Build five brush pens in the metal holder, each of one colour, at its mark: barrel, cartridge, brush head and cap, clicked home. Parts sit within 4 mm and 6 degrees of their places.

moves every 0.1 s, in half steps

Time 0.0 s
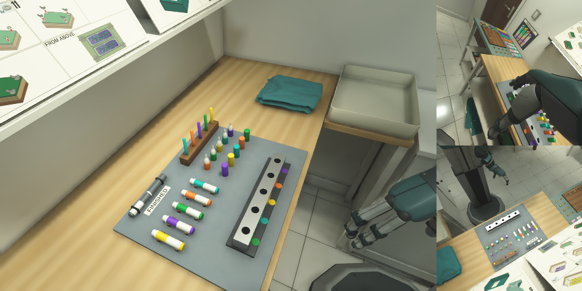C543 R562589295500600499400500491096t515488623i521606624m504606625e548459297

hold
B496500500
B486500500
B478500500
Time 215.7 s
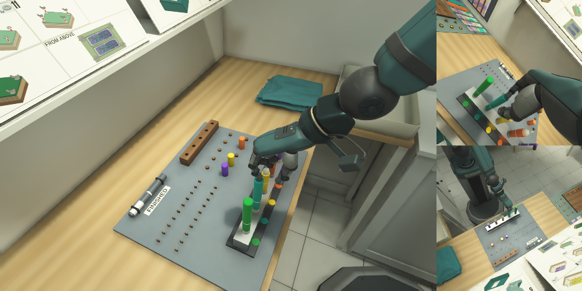C543 R522600333497600501405497530014t515526624i516566625m506543573e601477312

R503528499m500500502
R506524499i499502501
R506510502
R506498502i499504502
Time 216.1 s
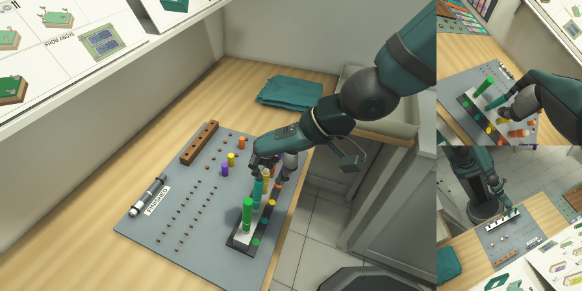C543 R522600332497600501405497530014t515526624i515567625m506543574e601477312

R503488502
R502482501
R500486500i500499500
Ri500498499
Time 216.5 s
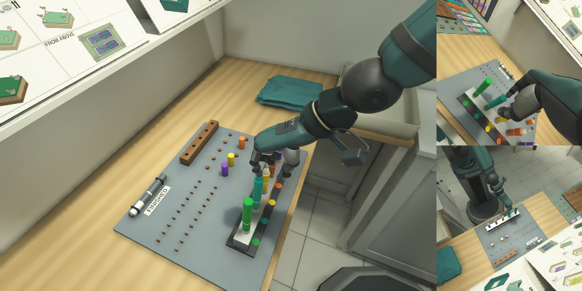C543 R522597332499600500405499530015t515526624i515569626m506543574e604476311

hold
hold
R483500527500506500500t500496500i500504500
R466504557498510499500i500504500
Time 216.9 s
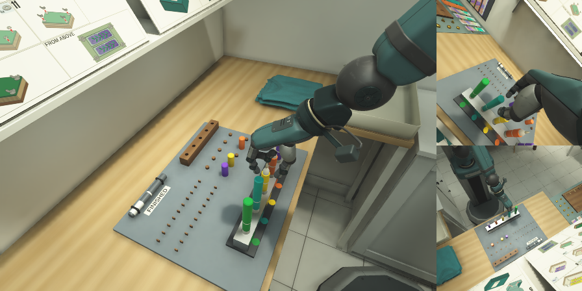C543 R520597336499600500405499532017t515525624i515569625m506543574e603476312

R456518581498514499500
R457530594500516500500
R464542601502516501500
R471552600502516501500
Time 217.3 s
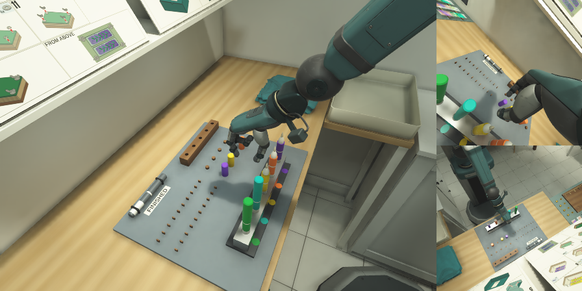C543 R511604355500600500409500542020t515522624i515571625m506543574e592483321

R475560598502516501500
R477564595502514501500
R479568589502512501500
R482566581500510500500
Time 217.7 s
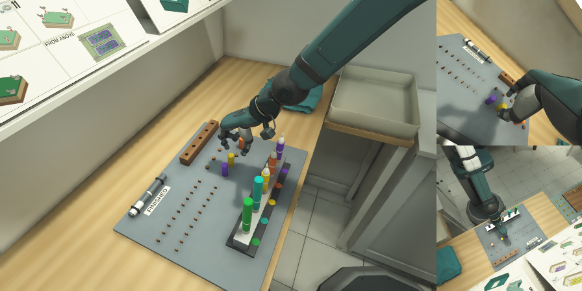C543 R506618373500600500414500551020t515522624i515571625m506543574e582495332

R486554562500508500500
R492538542500506500500
R496518521
hold
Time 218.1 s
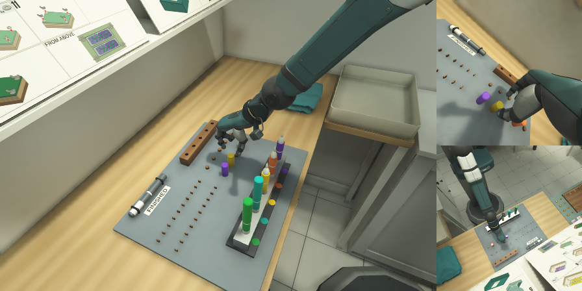C543 R504624380500600499416501554020t515522624i515571625m506543574e578504338

hold
hold
R502522501
R502542501
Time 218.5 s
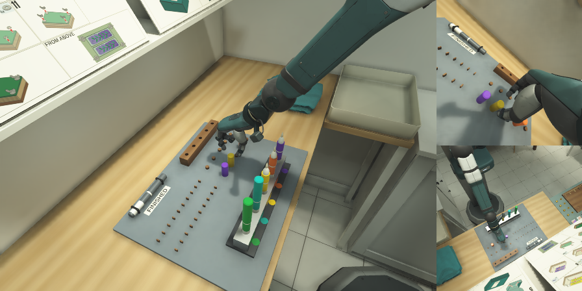C543 R505627381500600499416501554020t515522624i515571625m506543574e577505339

R502546501
R500536500502498501500
R501520498
R500508500
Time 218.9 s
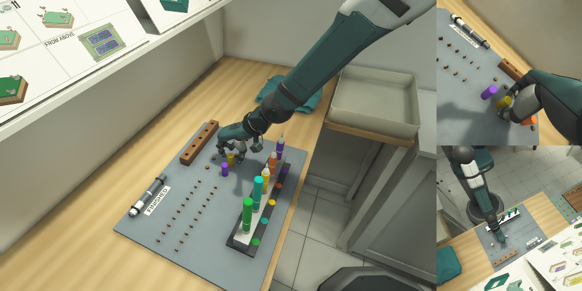C543 R504633381500600500415500553020t515522624i515571625m506543574e575510340

hold
hold
Rt500506500i500495500
hold
Rt500506500i500495500
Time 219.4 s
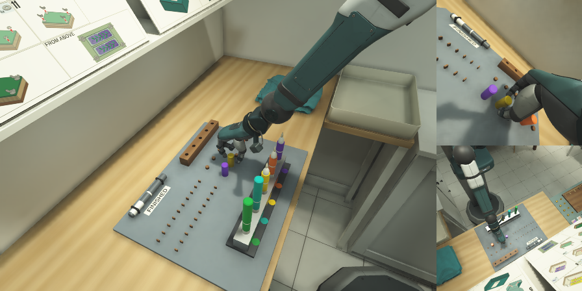C543 R505634381500600500415500553015t515526625i515568625m506543574e574510341

Rt500505500i500495500
Rt500505500i500495500
Rt500504500i500495500
Rt500505500i500494500
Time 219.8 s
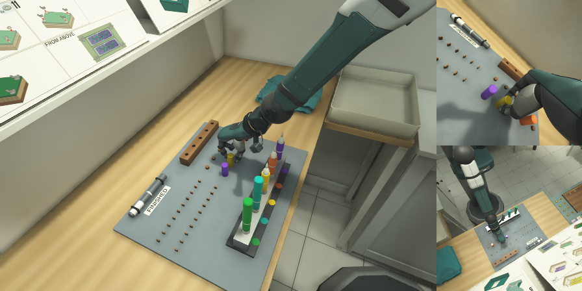C543 R505634381500600500415500553007t515531625i515563626m506543574e574510341

Rt501503499i501496499
Rt501508497i501493497m500500498
Rt502512496i502489496m500500497
R501496498t501512496
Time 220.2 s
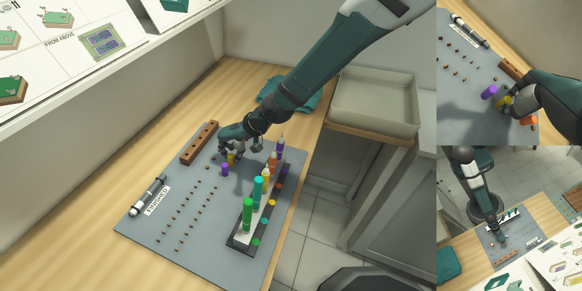C543 R505634381500600500415500553006t515532624i515562625m506544573e574510341

R502476497i502489497m500500497
R504452493m500500497
R515434476m500500497
R526426455500496500500t501509498i501490497m500500497
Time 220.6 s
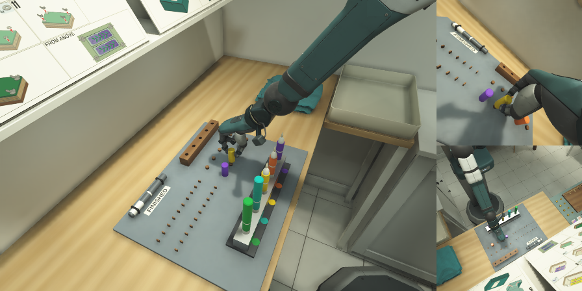C543 R506625379500600500415500553005t515533624i516562625m506544569e578503338

R533426441500494500500t501507498i501491497m500500497
R536428435498492499500t501509498i501490497m500500497
R538428434499492497500t501510497i502489497m500500497
R539428432499490497500t501511497m500500497
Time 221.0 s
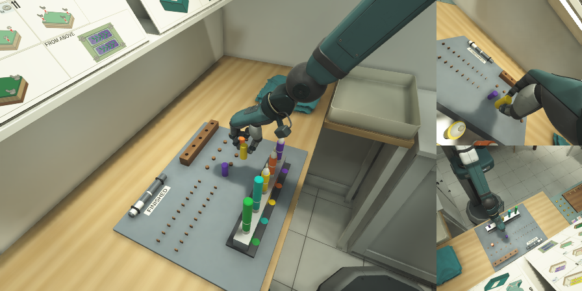C543 R514610366500600500413500549006t515532624i516562625m507544566e589488328

R540428430500490500500
R539432432500492500500m500501498
R533440438498492499500
R527454446498492499500
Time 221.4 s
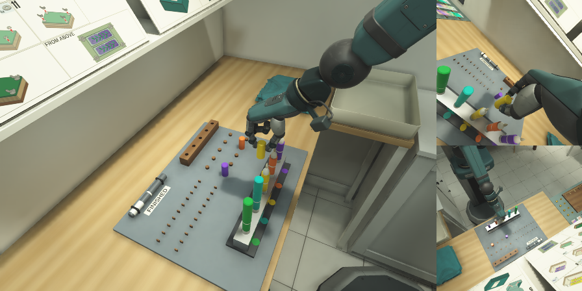C543 R522596352499600501410499543006t515532624i516562625m507545563e602477318

R518484464
R508512484
R499516494
hold
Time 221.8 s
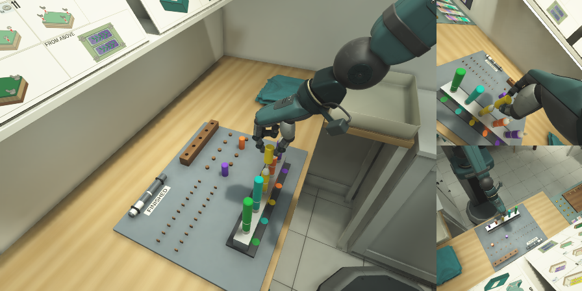C543 R524595348500600500409500541006t515532624i516562625m507545563e605476316

R501500498500498500500
hold
hold
hold
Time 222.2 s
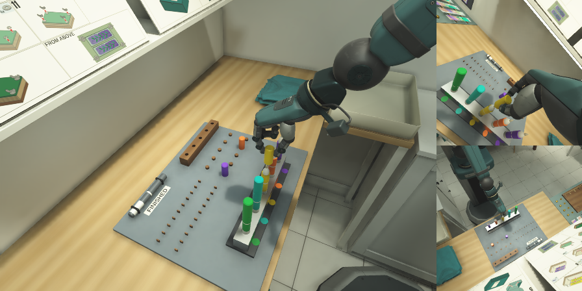C543 R524595348500600500409500541006t515532624i516562625m507545563e605476316

R501508503501502503500
R501518503501502506500
R502528501
R500532500
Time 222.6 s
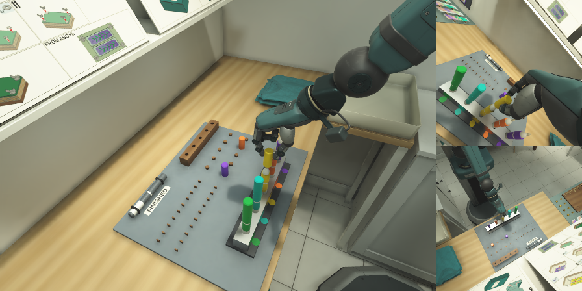C543 R524599348498600501409497542006t515532624i516562625m507545563e602477317

R500530500
R500526500
R502520501
R500514500
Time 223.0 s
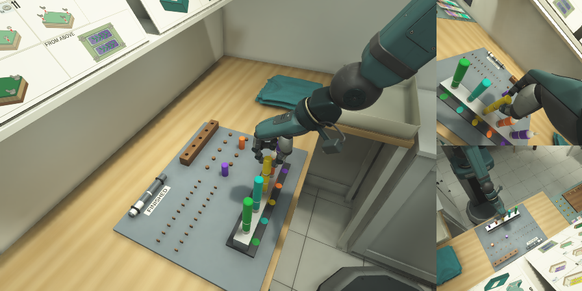C543 R524604348497600501409497541006t515532624i516562625m507545563e598479319

R500508500
hold
hold
R500498500t501508498i501492498
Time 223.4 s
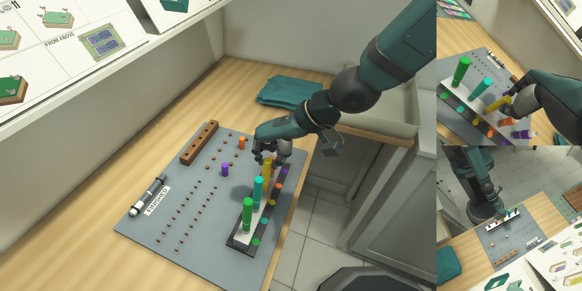C543 R524605348497600501409497541006t515532624i516562625m507545563e597480319

Rt500503499i500497499
R500496500t500499500i500501500
R500494500t500497500i500503500
R500484500t500495500i500505500
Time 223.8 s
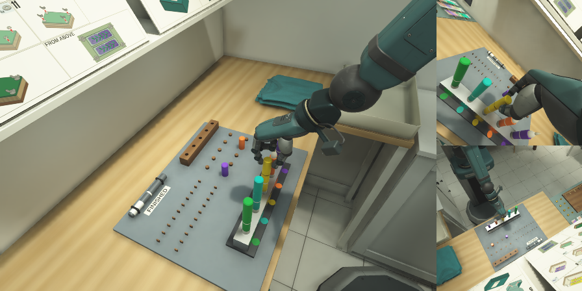C543 R524604348497600501409497541009t515530624i516564626m507545563e598479319

R502474501
R506468499m500499503
R510468495m500499506
R516480489
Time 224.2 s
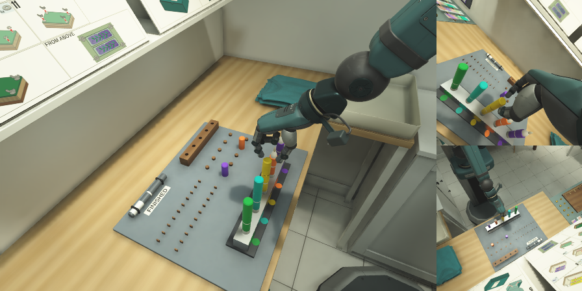C543 R525598347497600501409497541014t515527624i516568626m507544565e603476316

R523496486i499500500m500500506
R516506489m500500502
R508510495m500500502
R500514500m500500502
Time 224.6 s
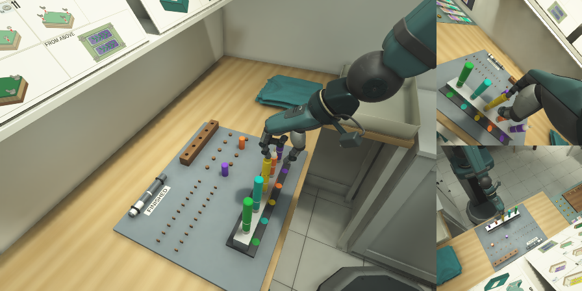C543 R529599345497600501409497541014t515527624i515568626m507544570e605476315

R500518500
R501520498m500500502
R503526499m499500502
R502526501
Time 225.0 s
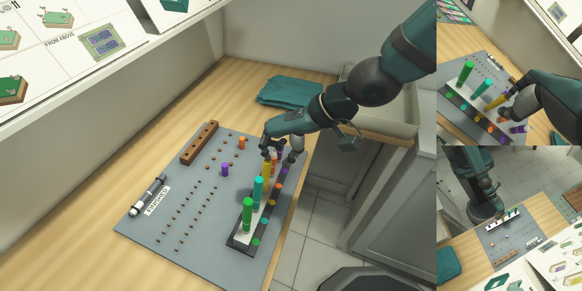C543 R528600345495600502409495541013t515527624i515565625m507543573e603476316

R504522500i500503501m500500502
R504510500
R504496500499498494500i500505501
R503486499i499505501
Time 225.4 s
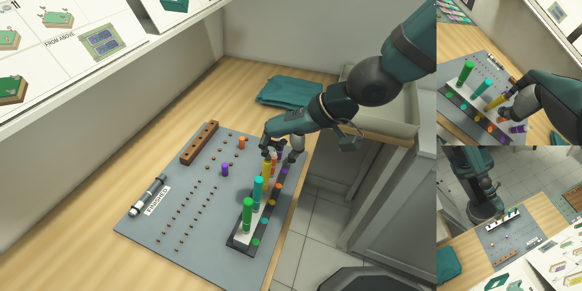C543 R528600345496600501409496541014t515526624i515567625m507543574e604476316

R502480501
Ri499500500
R499494502i500498500
hold
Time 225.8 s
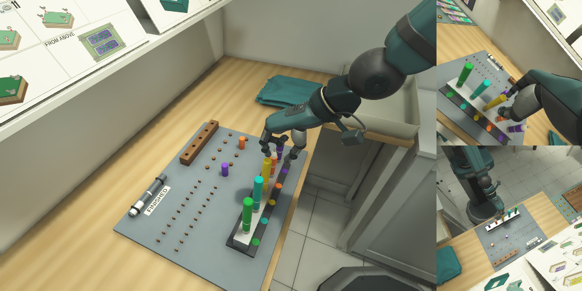C543 R529597345497600501409497541015t515526624i515569625m507543574e606475315

hold
R489498524498504499500t500496500i500503500
R477498552499510497500
R470506576498512496500
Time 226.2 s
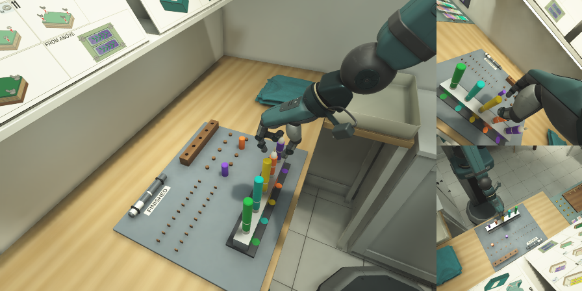C543 R526597350498600501410498544018t515524624i515570626m507543574e604476317

R468514591499514497500
R474526597501514498500
R483538598501514498500
R489548595502514501500
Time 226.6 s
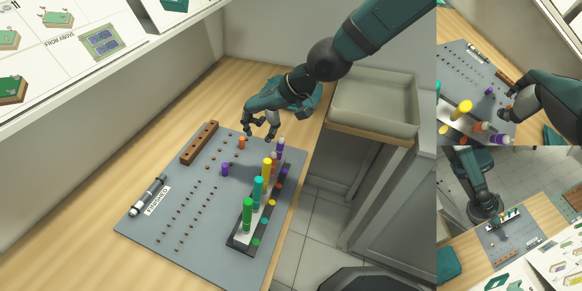C543 R520602369501600500415501552020t515523624i515571626m507543574e596483326

R489554592503512502500
R488558590502512501500
R486562586502512501500
R484562577500510500500
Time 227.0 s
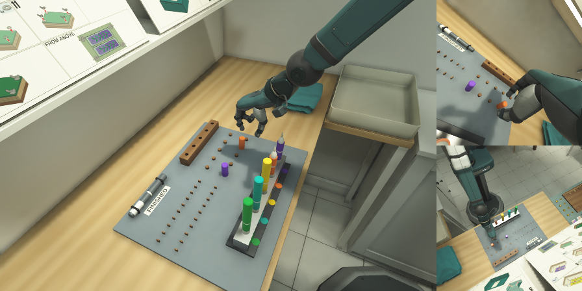C543 R517614388500600501420500560020t515523624i515571626m507543574e588494338

R483558567499510502500
R487546551499508502500
R493532533
R496516517502502501500
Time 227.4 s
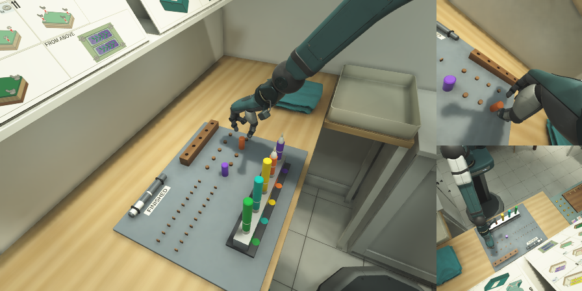C543 R514624399501600500423501564020t515523624i515571626m507543574e583504346

hold
hold
hold
R502520501
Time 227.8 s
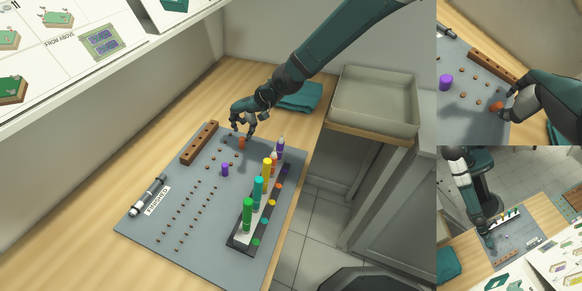C543 R514624399500600500423500564020t515523624i515571626m507543574e583505346

R502540501
R502546501
R500538500
R500522500
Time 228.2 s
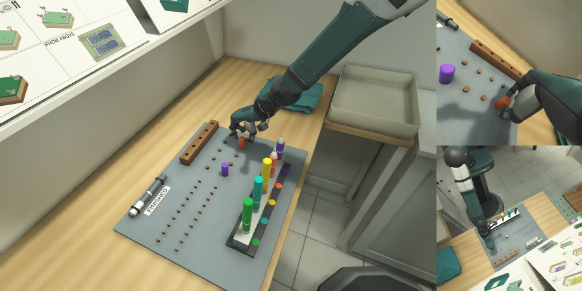C543 R514633399500600500423500564020t515523624i515571626m507543574e580510349

hold
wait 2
Rt500505500i500494500
hold
Rt500505500i500494500
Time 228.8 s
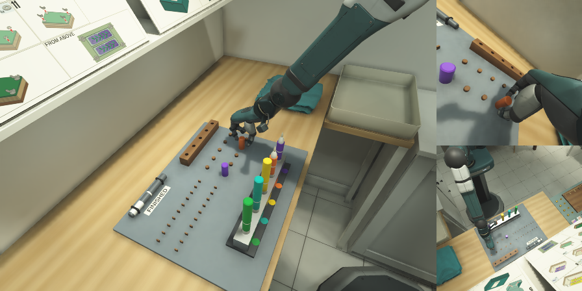C543 R514634399500600500423500564015t515526624i515567626m507543574e580511349

Rt500504500i500494500
Rt500504500i500494500
Rt500504500i501494500
Rt500504500i501493500
